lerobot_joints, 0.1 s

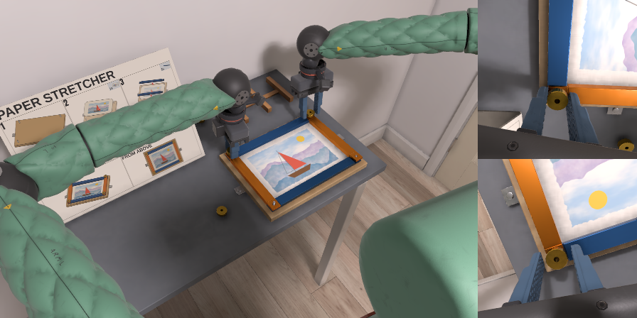R joints 106 55 -117 104 -77 81 -134, 733 -338 850, -17 0 -98, 1 100 0, 36. L joints 88 23 -93 104 -93 87 167, 704 -71 848, 0 0 -100, -100 8 0, 25. Torso joints 563. Base. Camera 70 242 1640, 57 -30 -76, -46 -89 1
{"right_j1.pos": 106.2, "right_j2.pos": 54.5, "right_j3.pos": -116.8, "right_j4.pos": 104.5, "right_j5.pos": -77.0, "right_j6.pos": 81.2, "right_j7.pos": -133.9, "right_grip.pos": 32, "left_j1.pos": 87.9, "left_j2.pos": 22.9, "left_j3.pos": -92.7, "left_j4.pos": 104.3, "left_j5.pos": -93.4, "left_j6.pos": 86.9, "left_j7.pos": 167.0, "left_grip.pos": 22, "t1.pos": 562.6, "forward.pos": 0.0, "left.pos": 0.0, "turn_left.pos": 0.0}

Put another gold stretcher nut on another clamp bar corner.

{"right_j1.pos": 106.2, "right_j2.pos": 54.6, "right_j3.pos": -116.7, "right_j4.pos": 104.8, "right_j5.pos": -77.7, "right_j6.pos": 81.0, "right_j7.pos": -135.0, "right_grip.pos": 32, "left_j1.pos": 87.9, "left_j2.pos": 22.9, "left_j3.pos": -92.7, "left_j4.pos": 104.3, "left_j5.pos": -93.4, "left_j6.pos": 86.9, "left_j7.pos": 167.1, "left_grip.pos": 0, "t1.pos": 562.6, "forward.pos": 0.0, "left.pos": 0.0, "turn_left.pos": 0.0}
